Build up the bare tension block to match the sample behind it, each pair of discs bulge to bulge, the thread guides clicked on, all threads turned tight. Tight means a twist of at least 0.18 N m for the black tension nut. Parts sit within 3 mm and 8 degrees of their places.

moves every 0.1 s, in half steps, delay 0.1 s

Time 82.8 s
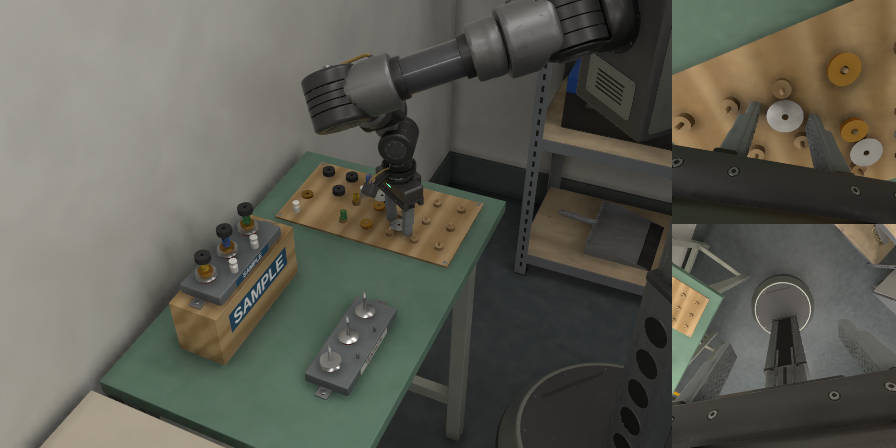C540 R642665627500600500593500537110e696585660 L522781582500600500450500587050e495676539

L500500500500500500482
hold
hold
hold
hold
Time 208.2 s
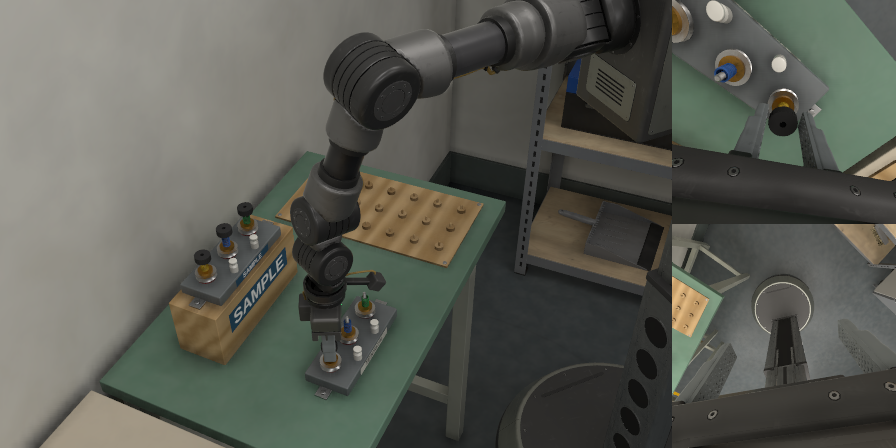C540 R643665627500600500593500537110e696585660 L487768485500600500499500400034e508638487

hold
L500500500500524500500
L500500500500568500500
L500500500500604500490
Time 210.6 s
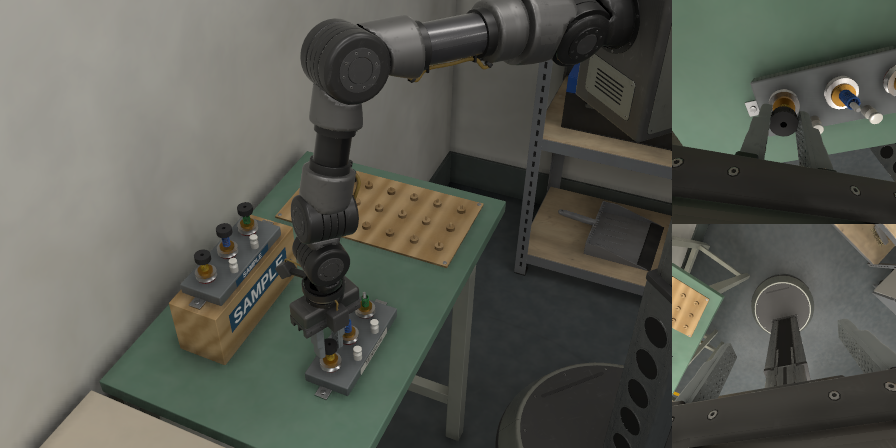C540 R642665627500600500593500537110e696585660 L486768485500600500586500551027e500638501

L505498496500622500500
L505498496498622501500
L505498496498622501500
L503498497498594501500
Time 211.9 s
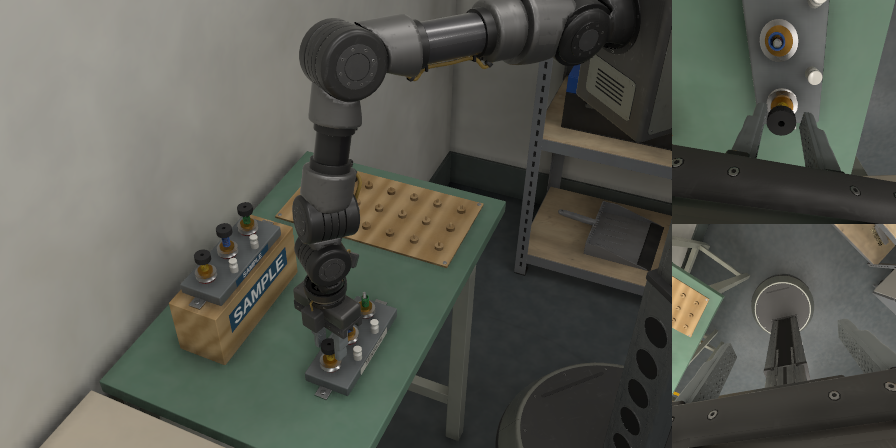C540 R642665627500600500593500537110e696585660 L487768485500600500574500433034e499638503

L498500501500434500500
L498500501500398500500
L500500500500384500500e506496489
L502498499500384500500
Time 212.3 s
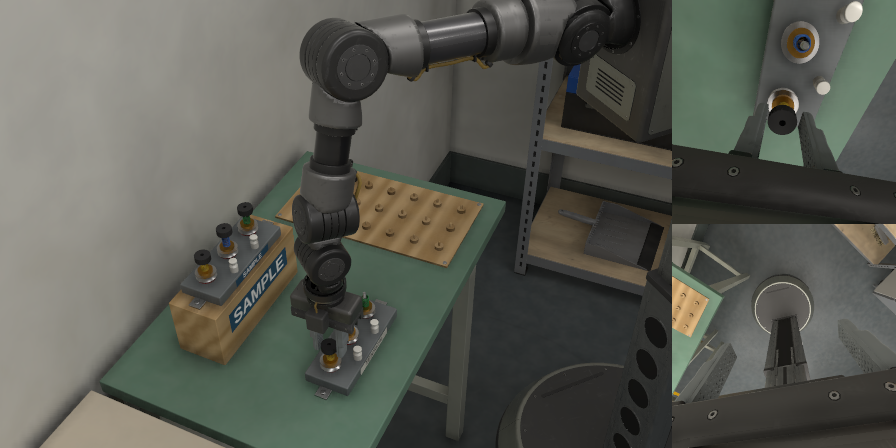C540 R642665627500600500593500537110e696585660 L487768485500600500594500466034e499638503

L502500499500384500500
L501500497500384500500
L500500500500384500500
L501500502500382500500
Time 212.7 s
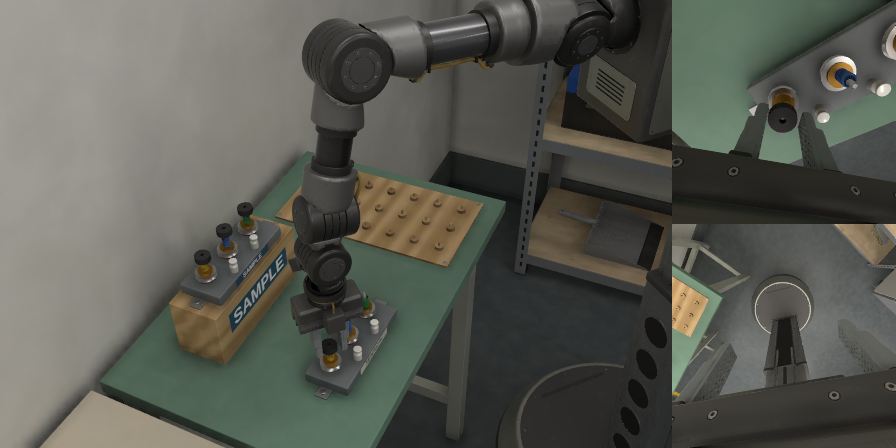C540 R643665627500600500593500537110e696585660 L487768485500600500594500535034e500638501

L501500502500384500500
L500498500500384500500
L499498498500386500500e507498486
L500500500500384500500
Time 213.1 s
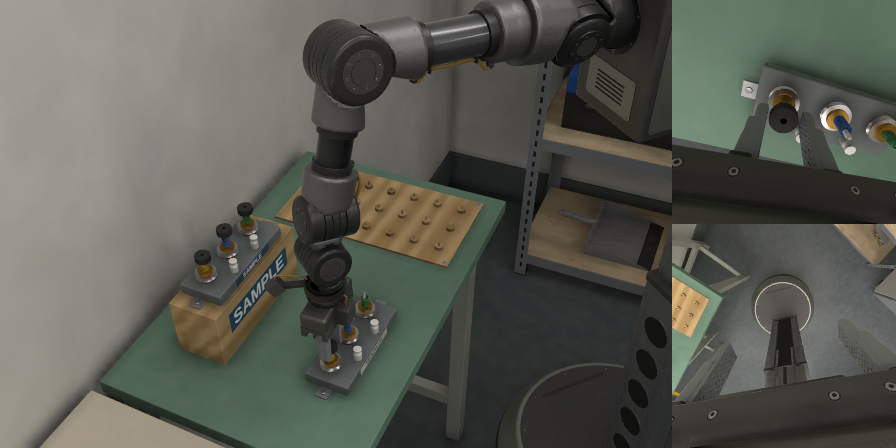C540 R642665627500600500593500537110e696585660 L487768485500600500530500595034e500638500

L500500500500382500500
L500498500499384498500
L500498500499386498500
L500500500500386500500
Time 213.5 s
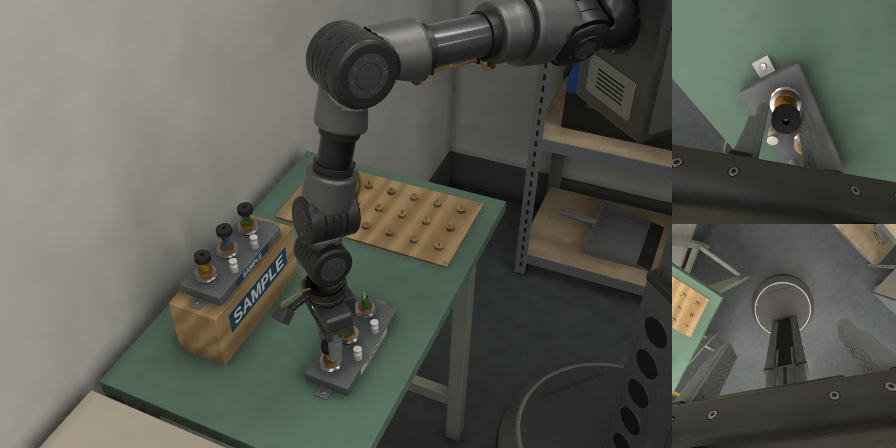C540 R643665627500600500593500537110e696585660 L487767485500600500452500587034e501637497

L500500500500384500500
L501500502500384500500e511500480
L500500500500384500500
L501500502500384500500
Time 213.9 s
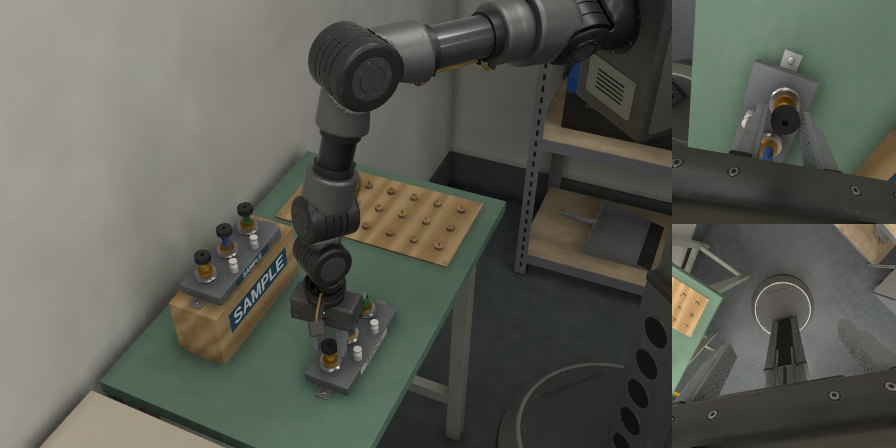C540 R642665627500600500593500537110e696585660 L487767485500600500404500526034e503637495

L501498497499384498500
L500498500499384498500
L500500500500382500500
L501500502500382500500
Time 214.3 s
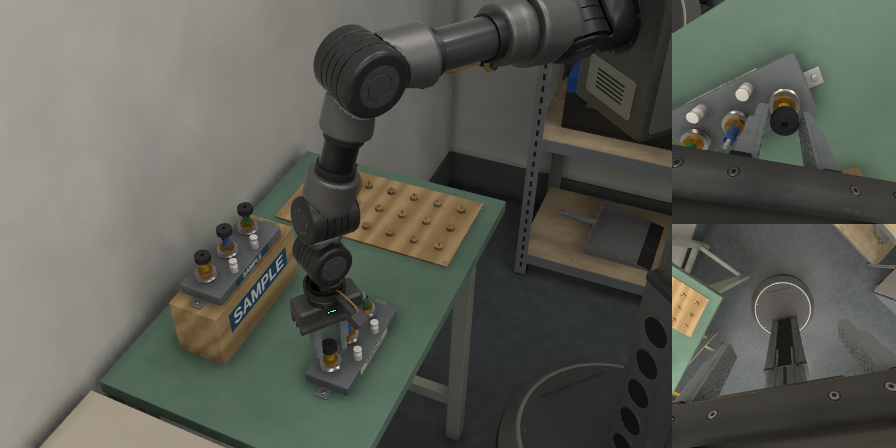C540 R643665627500600500593500537110e696585660 L487767485500600500409500458034e505637492

L502500499500384500500
L502498499500384500500
L500500500500384500500
L500500500500408500500
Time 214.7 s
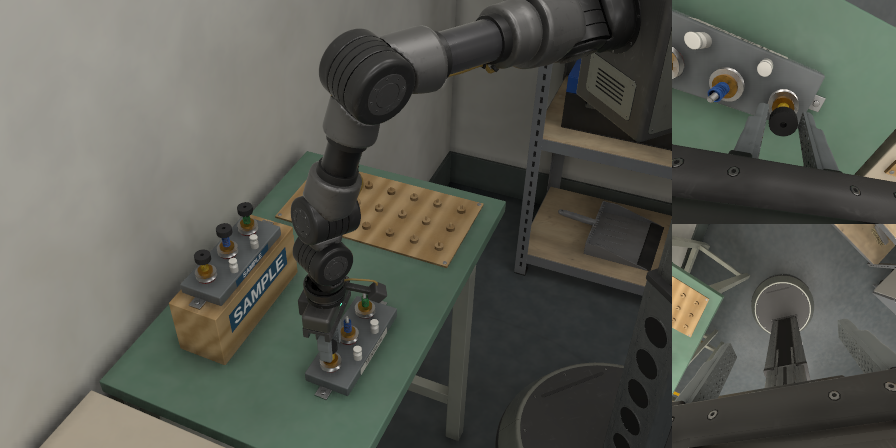C540 R642665627500600500593500537110e696585660 L487767485500600500478500402034e507637489

L500500500500450500500
hold
hold
L500500500500502500486
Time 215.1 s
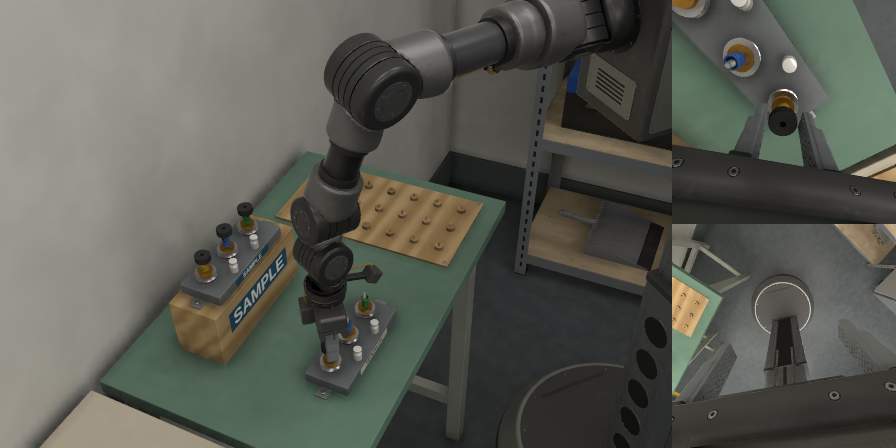C540 R643665627500600500593500537110e696585660 L487768485500600500520500402034e508638487

hold
hold
hold
hold
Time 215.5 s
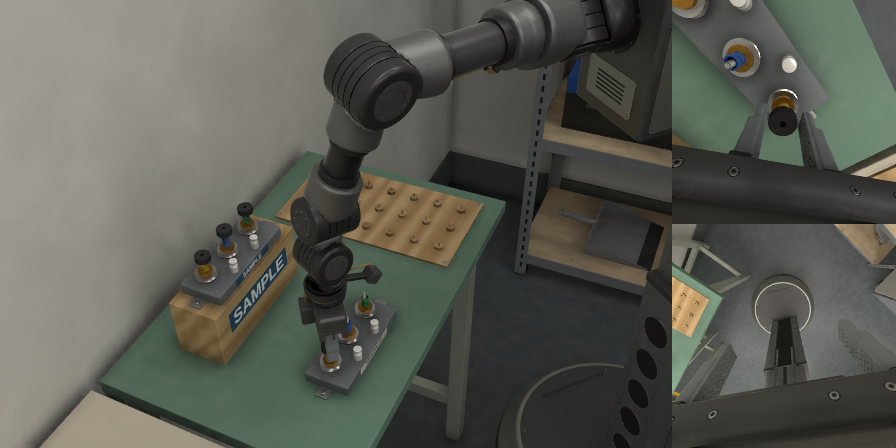C540 R643665627500600500593500537110e696585660 L487768485500600500520500402034e508638487

hold
hold
hold
L501498497500524500500
L501498497500566500490e496498506
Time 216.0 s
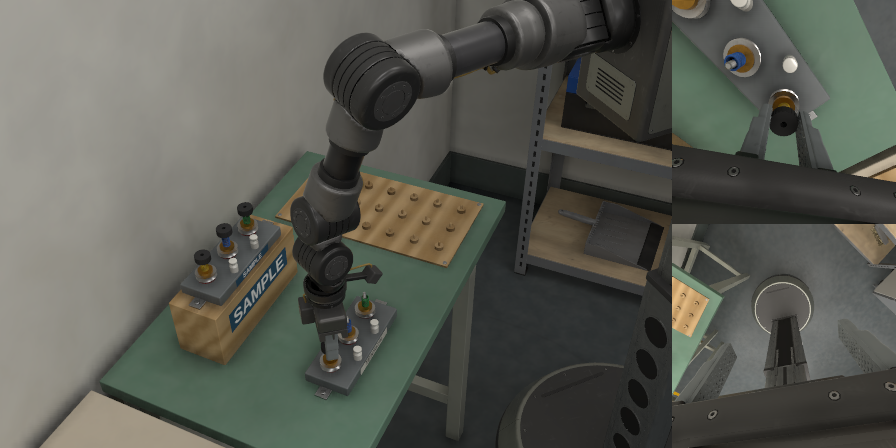C540 R642665627500600500593500537110e696585660 L487768485500600500519500402027e508638487

L502498499500602500500
L500498500500614500500
L500498500500616500500
L500498500500616500500
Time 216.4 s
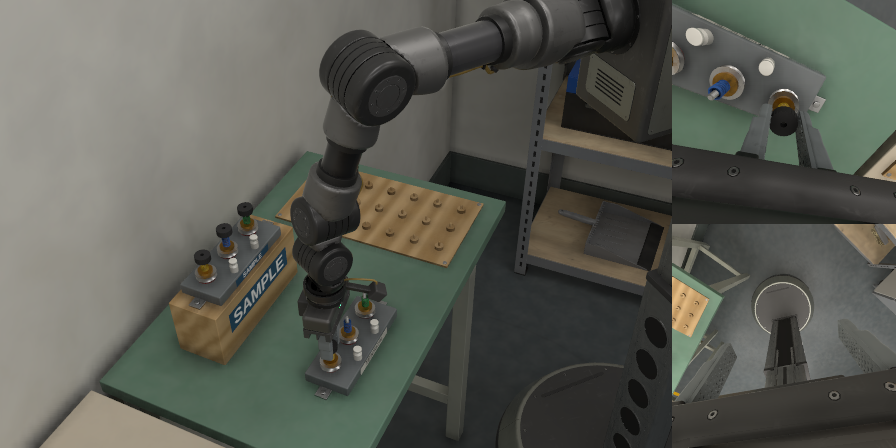C540 R642665627500600500593500537110e696585660 L487768485500600500462500408027e506637489

L501498502500618500500
L503498501500618500500
L503498501500618500500
L503498501500616500500
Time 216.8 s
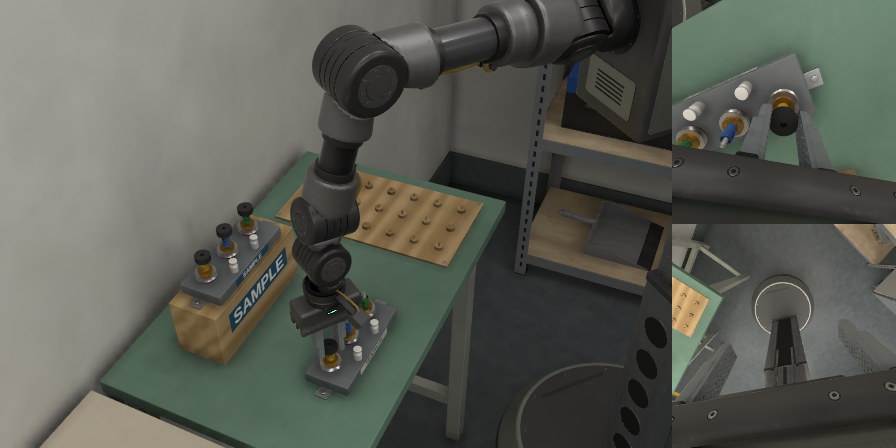C540 R642665627500600500593500537110e696585660 L486768485500600500407500464027e504637493

L503498503500616500500
L505498502500616500500
L505498502500618500500e495500509
L505498502500616500500
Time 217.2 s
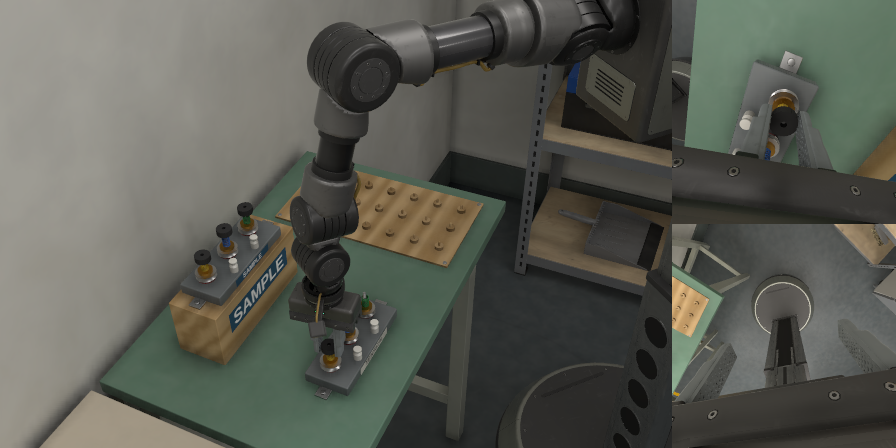C540 R642665627500600500593500537110e696585660 L486768485500600500409500542027e502637496

L505498502500616500500
L507498501502616499500
L507498501502616499500
L507498501502618499500
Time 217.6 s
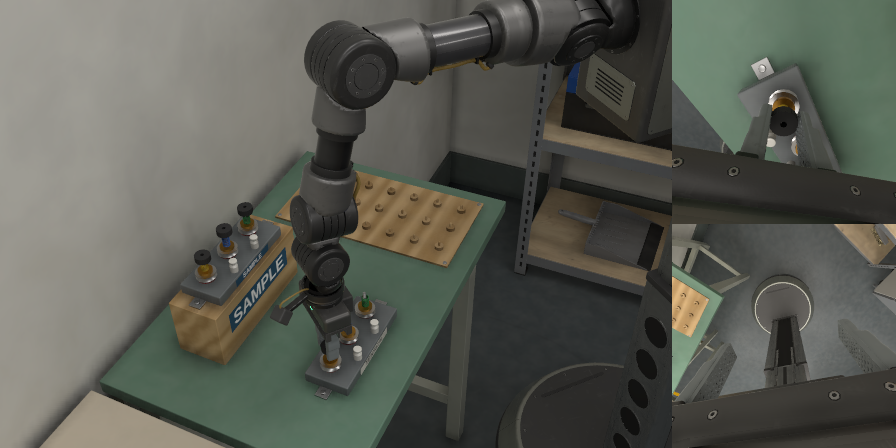C540 R642665627500600500593500537110e696585660 L486768485500600500468500595027e501637498

L506498499500618500500
L508498499500618500500e500500500
L508498499500616500500e499500503
L507498497500616500500e498498505
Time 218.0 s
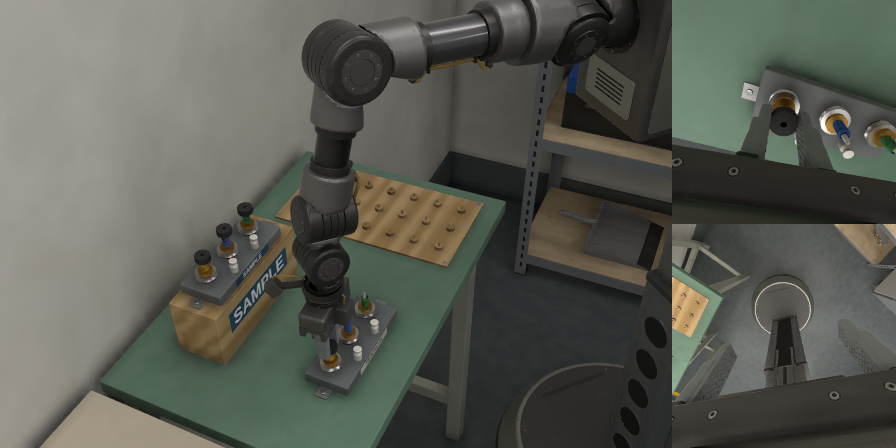C540 R642665627500600500593500537110e696585660 L486768485500600500547500588027e500638500

L507498497499616498500
L507498497499616498500
L505498498500616500500
L505498496500616500500
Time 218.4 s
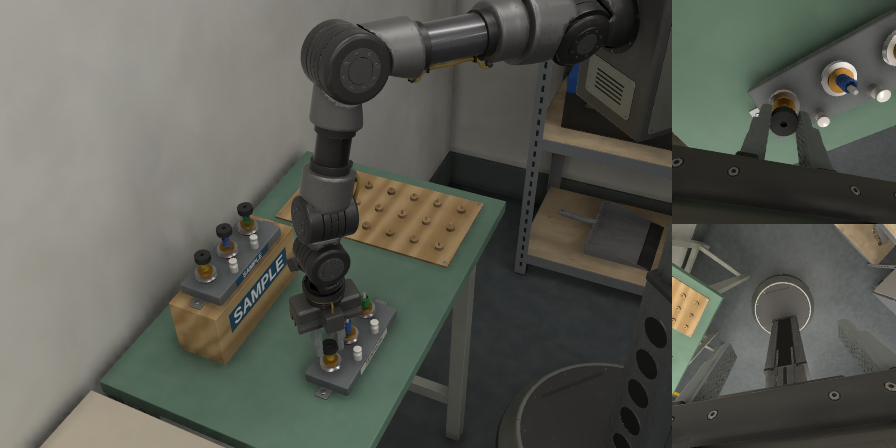C540 R642665627500600500593500537110e696585660 L486768485500600500596500527027e499638501

L505498496500618500500
L505496496498616501500
L503496497498592501500
L503496497500548500500
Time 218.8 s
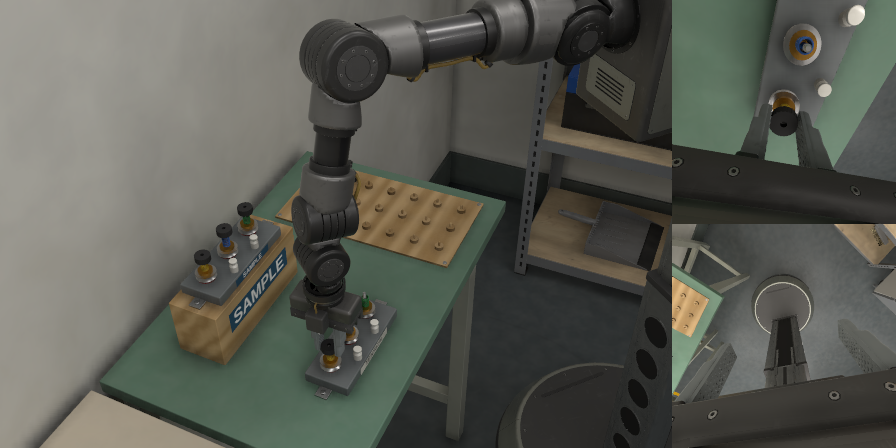C540 R642665627500600500593500537110e696585660 L486768485500600501586500449027e499638503

L503496497500514500500
hold
hold
L503496497500498500510
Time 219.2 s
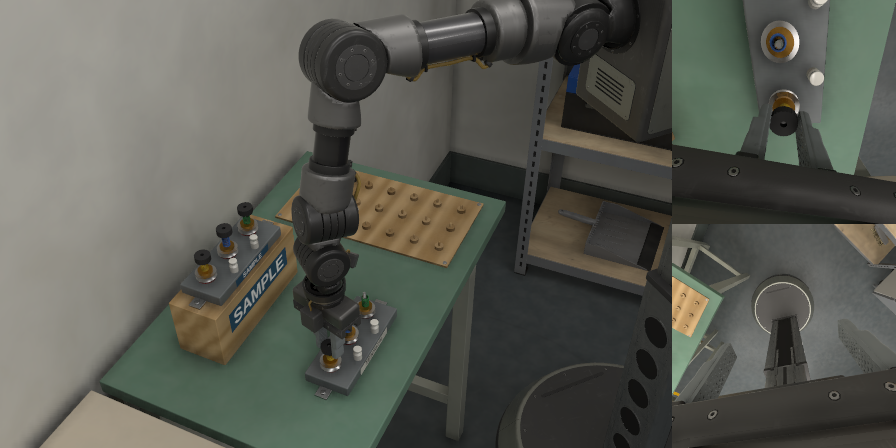C540 R642665627500600500593500537110e696585660 L487768485500600501573500431027e498638503

L503496497500498500507
hold
hold
L500500500500494500500
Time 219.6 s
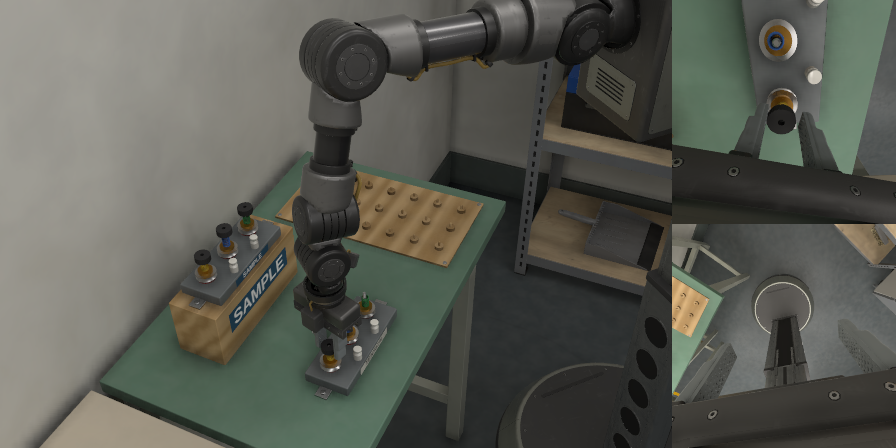C540 R643665627500600500593500537110e696585660 L487767485500600501573500432034e498638503

L498500501500456500500
L498500501500416500500
L500500500498392501500
L502500499497386499500e506496489
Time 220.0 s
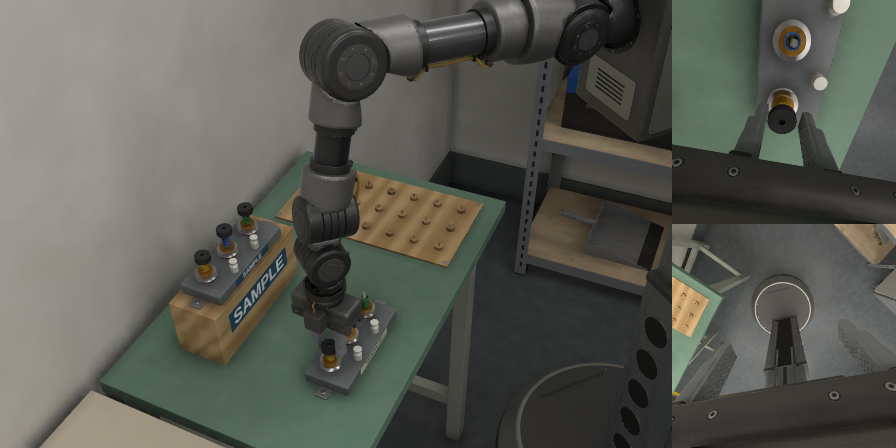C540 R642665627500600500593500537110e696585660 L487767485500600501589500454034e499638503

L502500499500386500500
L500500500500386500500
L502500499500386500500
L500500500500386500500
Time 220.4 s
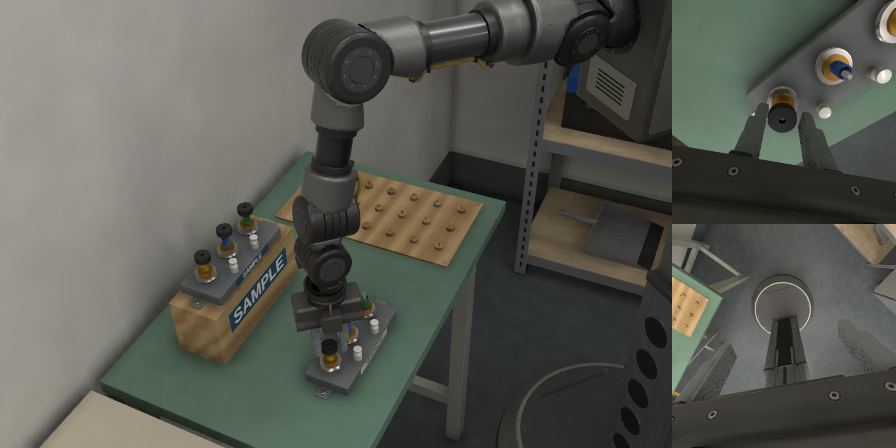C540 R643665627500600500593500537110e696585660 L487768485500600500595500531034e500638501

L500498500500386500500
L500498500500388500500
L500500500500388500500
L500500500500386500500e507498486
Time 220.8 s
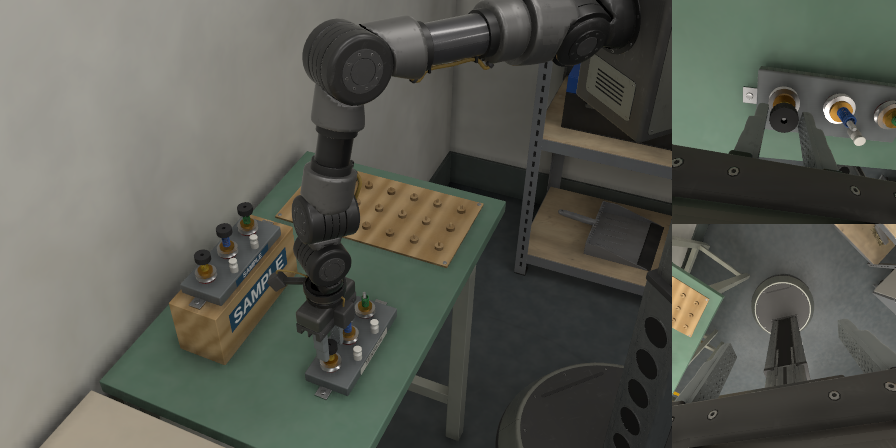C540 R642665627500600500593500537110e696585660 L487767485500600500554500584034e500638500

L500500500500388500500
L501498502500388500500
L502500499499386498500
L500498500499386498500
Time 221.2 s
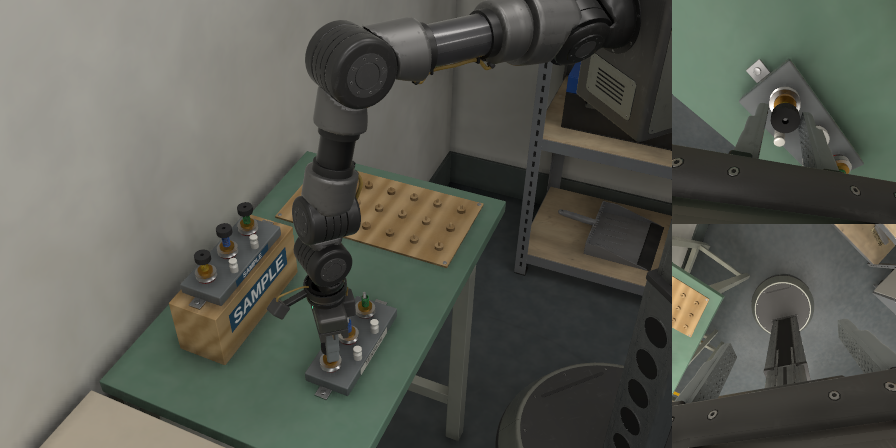C540 R642665627500600500593500537110e696585660 L487768485500600500470500595034e501637498

L500500500500388500500
L500500500500388500500
L501500502500386500500
L500498500499386498500e509498485
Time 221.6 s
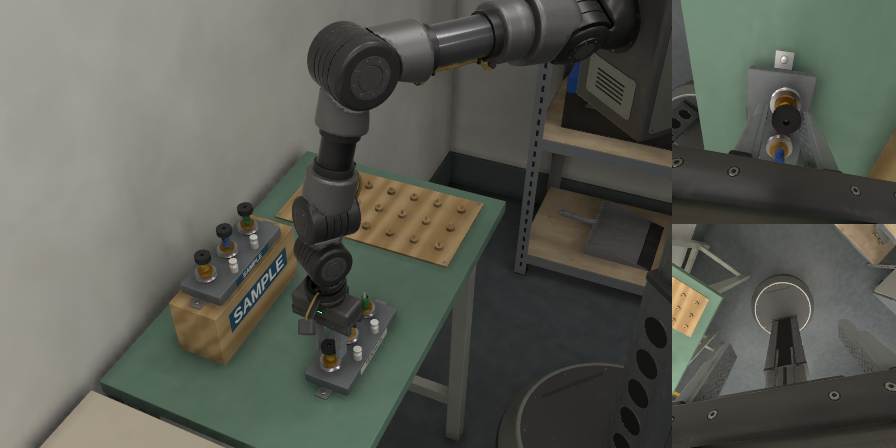C540 R642665627500600500593500537110e696585660 L487768485500600500411500546034e502637496

L502498499499386498500
L500500500500388500500
L500500500500386500500
L500500500500386500500e512500479
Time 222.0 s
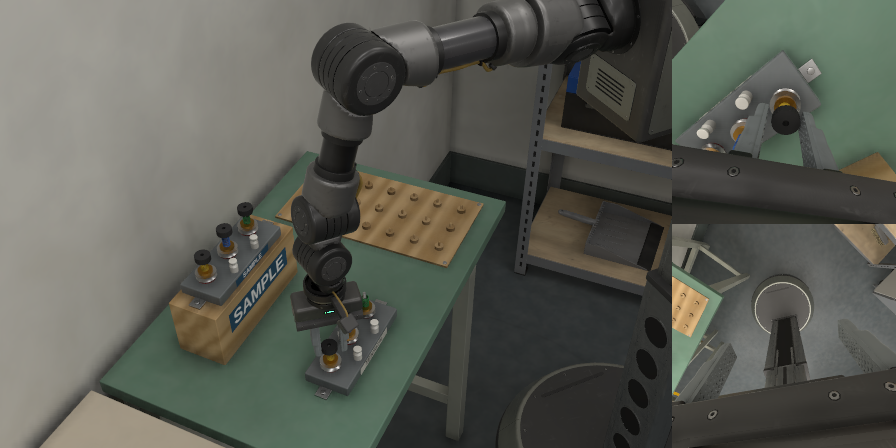C540 R643665627500600500593500537110e696585660 L487767485500600500405500470034e504637494

L500500500500388500500
L500500500500386500500
L499498498499386498500
L500498500499394498500
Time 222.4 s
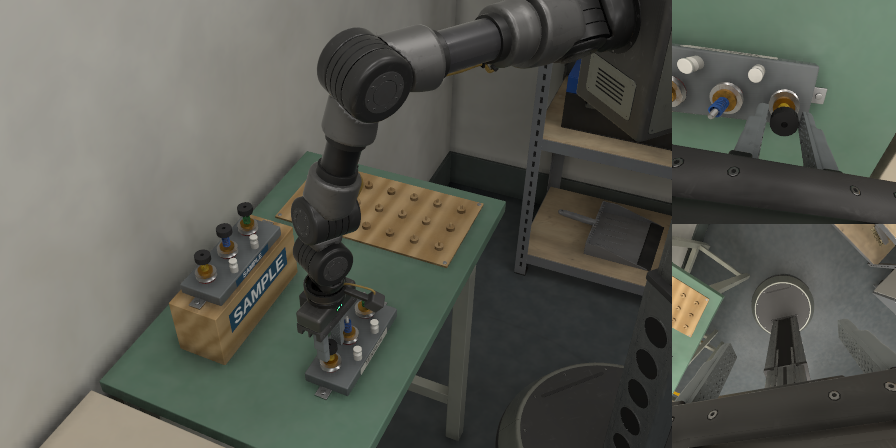C540 R642665627500600500593500537110e696585660 L487768485500600500455500411034e506637490

L503500501500430500500
hold
L500500500
L499498498500500500484
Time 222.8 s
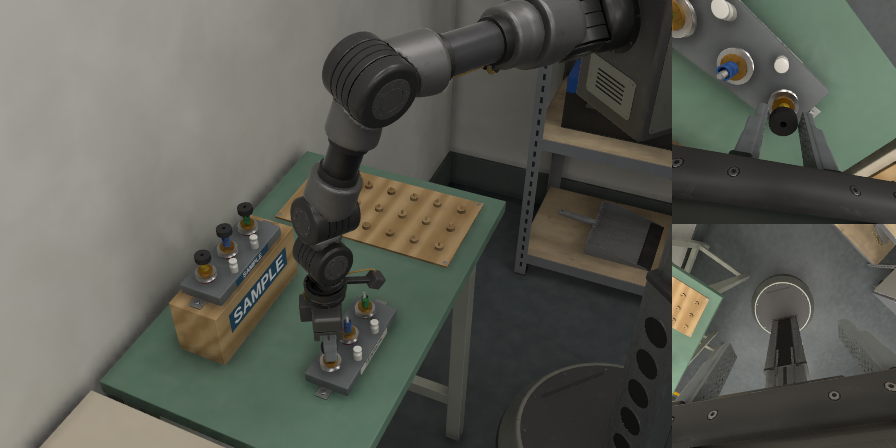C540 R643665627500600500593500537110e696585660 L487768485500600500504500400034e507638487

hold
L500500500
hold
L500500500500508500500
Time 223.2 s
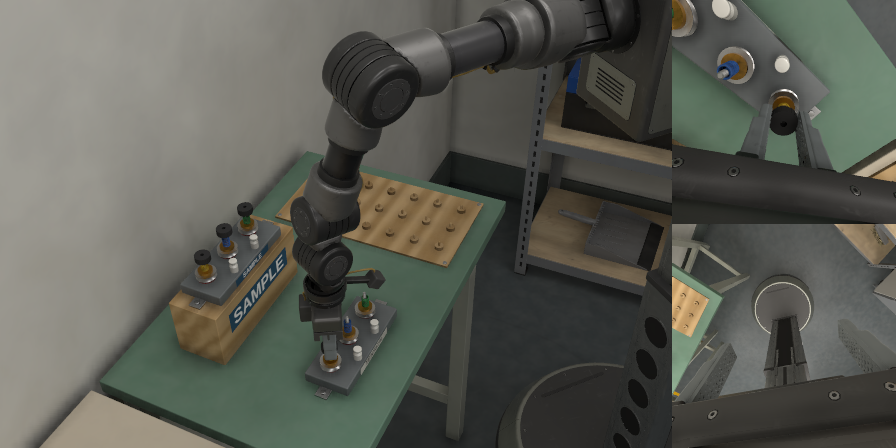C540 R643665627500600500593500537110e696585660 L487768485500600500504500400027e507638487

L500500500500546500500
L500500500500588500500
L500500500500610500500
L500500500500616500500
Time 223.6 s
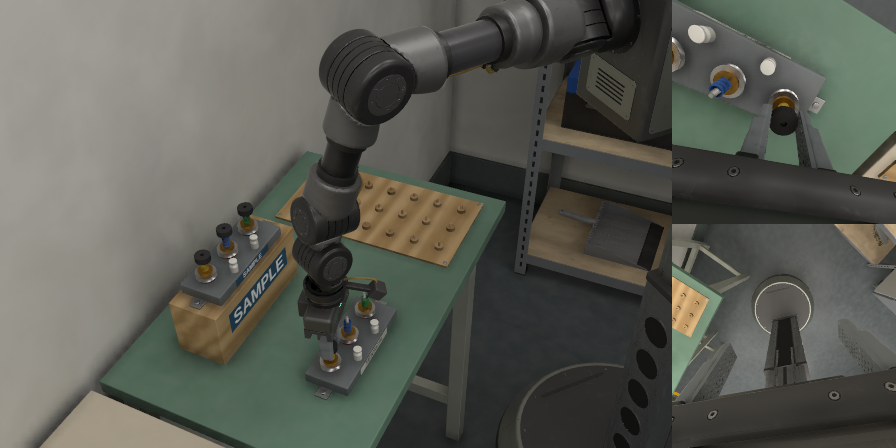C540 R642665627500600500593500537110e696585660 L487768485500600500474500403027e506637489

L500500500500618500500
L501500502500618500500
L501500502500618500500
L503500501501618502500e495500509
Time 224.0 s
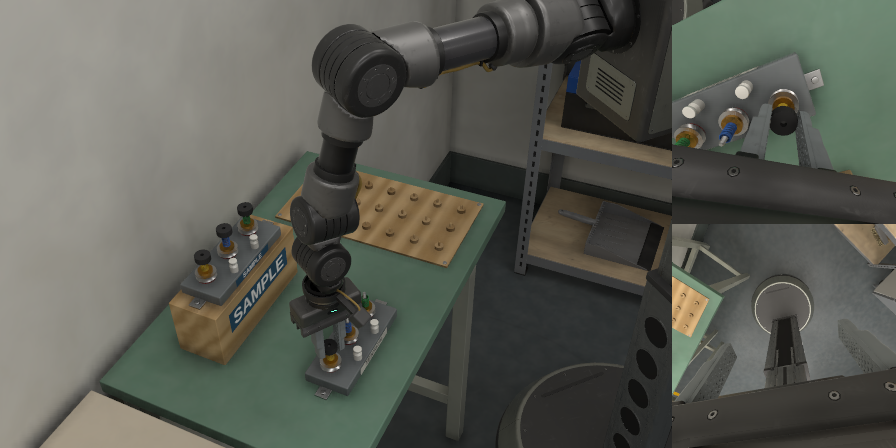C540 R642665627500600500593500537110e696585660 L487768485500600500408500461027e504637493

L503498503501618502500
L503498503500616500500
L505498502500618500500
L505498502500618500500
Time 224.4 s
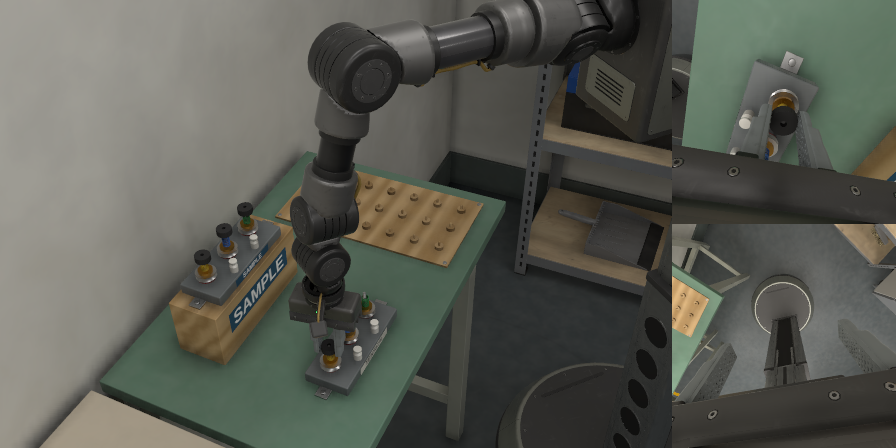C540 R642665627500600500593500537110e696585660 L486768485500600500408500540027e503637495

L505498502500616500500
L507498501500616500500
L507498501500618500500
L507498501500618500500
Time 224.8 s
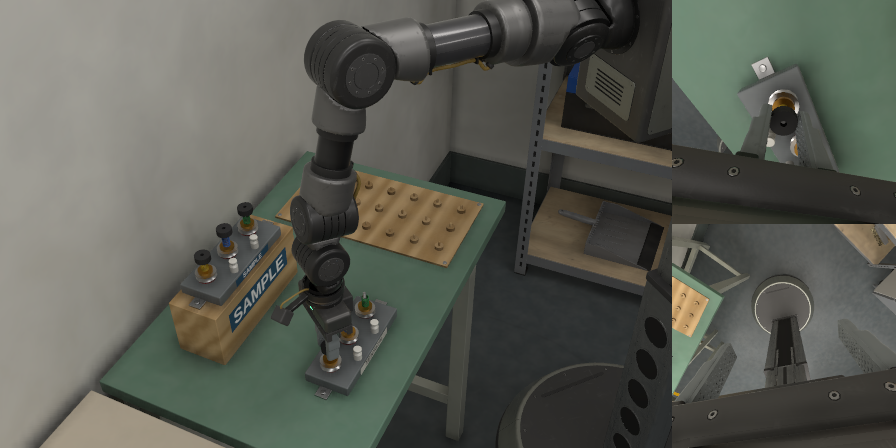C540 R642665627500600500593500537110e696585660 L486768485500600500457500590027e501637498

L509498500499618498500
L508498499499616498500e497504503
L508498499499618498500e500500500
L508498499499618498500e499500503
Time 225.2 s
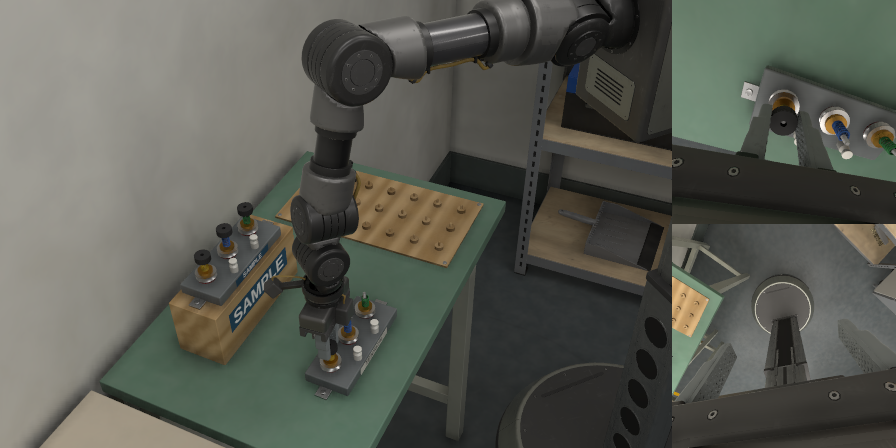C540 R642665627500600500593500537110e696585660 L486768485499600500545500589027e500637500

L507498497500618500500
L507498497500618500500
L506498495500616500500
L506498495497612499500
